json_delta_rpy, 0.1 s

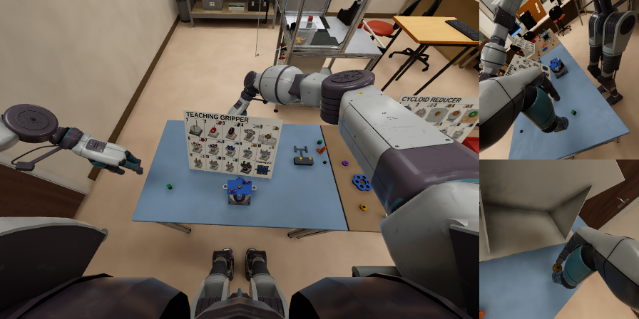R 713 16 47, -3 2 -100, -55 84 3, 8, tips 21 37 153, 24 76 155, 9 54 89. L 350 398 225, 0 0 -100, 0 100 0, 29, tips 22 -23 153, 22 -91 155, 9 -54 93. Base. Head 0 60. Camera 99 0 748, 50 0 -87, 0 -100 0

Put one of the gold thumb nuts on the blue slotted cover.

{"right": {"position": {"x": -4.3, "y": -12.4, "z": 17.6}, "grip": 0.00, "middle": {"middle_x": 0.0, "middle_y": 0.0, "middle_z": -0.9}}, "left": {"grip": 0.22, "thumb": {"thumb_x": 0.0, "thumb_y": 7.2, "thumb_z": 0.0}}}
